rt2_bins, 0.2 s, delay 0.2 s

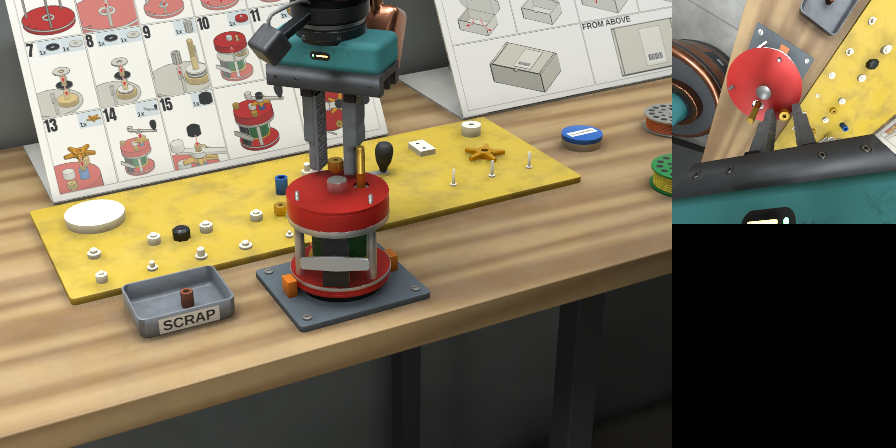R 614 275 118, 0 0 -100, 92 39 0, 24. Base. Camera -62 898 515, 66 -60 -45, -69 -73 -3

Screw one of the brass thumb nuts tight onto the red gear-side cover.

0 128 128 128 128 129 210 200 128 128 128
